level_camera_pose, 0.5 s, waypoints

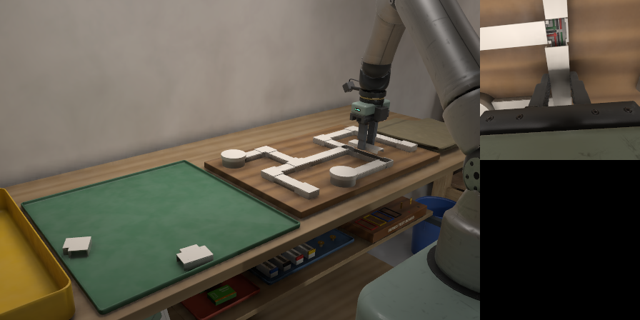R 352 410 1166, -1 100 0, 78 0 62, 29. Camera 477, 0 37 93, 100 -1 0
R588602542499600500578500562029

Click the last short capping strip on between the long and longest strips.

R589605542499600501578500562020
